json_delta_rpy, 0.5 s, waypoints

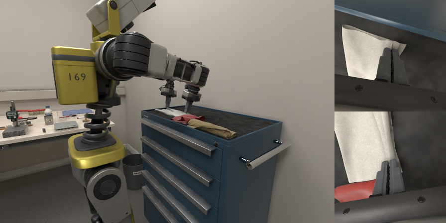R 515 93 424, -14 24 -96, 99 4 -13, 2. L 523 315 424, -24 -18 -95, 97 -3 -24, 2. Base. Camera -117 -626 614, 55 81 -20, 83 -56 0

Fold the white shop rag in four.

{"right": {"position": {"x": 10.3, "y": -0.1, "z": -6.1}, "rotation": {"roll": -0.3, "pitch": -5.1, "yaw": -1.0}, "grip": 0.14}, "left": {"position": {"x": 9.0, "y": 1.3, "z": -5.0}, "rotation": {"roll": 0.0, "pitch": -5.0, "yaw": 0.9}, "grip": 0.14}, "base": {"forward": 0.0, "left": 0.1, "turn_left": 0.0}}
